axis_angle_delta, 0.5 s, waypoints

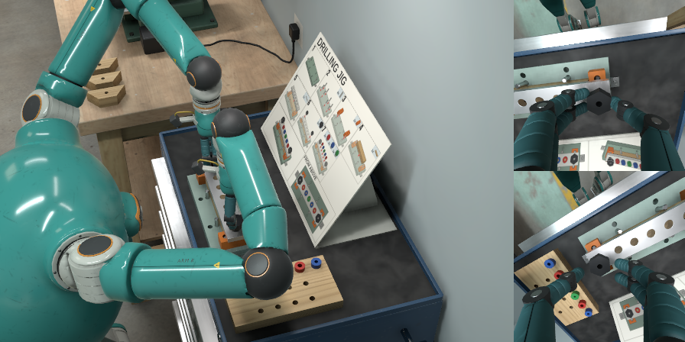R 365 -136 115, 0 1 -100, 51 86 1, 43, tips 0 -31 146, 12 30 147, -12 30 147. L 384 75 91, 1 0 -100, 27 96 0, 27, tips 0 22 145, 12 -22 146, -12 -22 146. Base. Camera 9 -1226 1313, 25 68 -69, 93 -36 -2

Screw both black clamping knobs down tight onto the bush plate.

right position: -0.1 0.0 -2.4; rotation: 0.03 0.00 1.00 3.3; thumb: 0.0 0.0 0.0; index: 0.0 0.0 0.0; middle: 0.0 0.0 0.0
left position: -0.1 0.0 -0.1; rotation: 0.86 0.50 -0.13 0.2; gripper: 1.2; thumb: 0.0 -1.6 -0.6; index: 0.0 1.2 -0.4; middle: 0.0 1.2 -0.4
base: 0.0 0.0 0.0
